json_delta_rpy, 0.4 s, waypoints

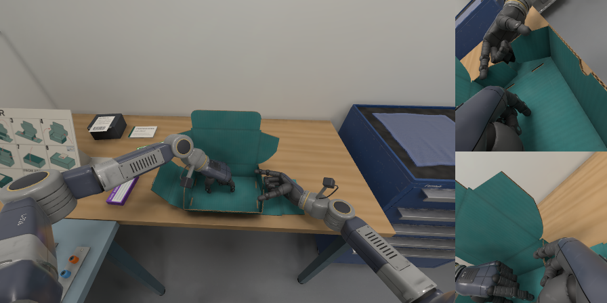R 477 -107 77, 2 100 -7, 99 -3 -14, 72, tips 15 -12 123, 17 106 124, 6 43 74, -10 40 66, -21 39 60. L 494 23 17, 1 1 -100, -4 100 0, 43, tips 14 -9 125, 14 -90 126, 6 -44 73, -10 -40 65, -22 -40 58. Base. Camera 108 -2 587, 72 0 -70, -1 -100 0

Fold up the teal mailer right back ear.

{"right": {"position": {"x": 2.7, "y": -0.6, "z": -9.4}, "rotation": {"roll": -0.3, "pitch": -0.5, "yaw": -0.1}, "grip": 0.77, "thumb": {"thumb_x": -0.2, "thumb_y": 0.0, "thumb_z": 0.0}, "index": {"index_x": -8.2, "index_y": 3.3, "index_z": -2.1}, "middle": {"middle_x": 0.0, "middle_y": 0.1, "middle_z": -0.5}, "ring": {"ring_x": -0.4, "ring_y": 0.6, "ring_z": -0.7}, "little": {"little_x": 0.3, "little_y": -0.1, "little_z": 0.0}}, "left": {"position": {"x": -0.6, "y": 4.6, "z": -17.8}, "rotation": {"roll": 0.8, "pitch": 0.5, "yaw": -0.2}, "grip": 0.56, "thumb": {"thumb_x": 0.6, "thumb_y": 8.6, "thumb_z": -0.4}, "index": {"index_x": 0.6, "index_y": -3.9, "index_z": -0.3}, "middle": {"middle_x": 0.0, "middle_y": 0.0, "middle_z": -0.8}, "ring": {"ring_x": 0.0, "ring_y": 0.0, "ring_z": -0.7}, "little": {"little_x": 0.2, "little_y": 0.0, "little_z": 0.0}}, "base": {"forward": -0.1, "left": 0.1, "turn_left": 0.0}}
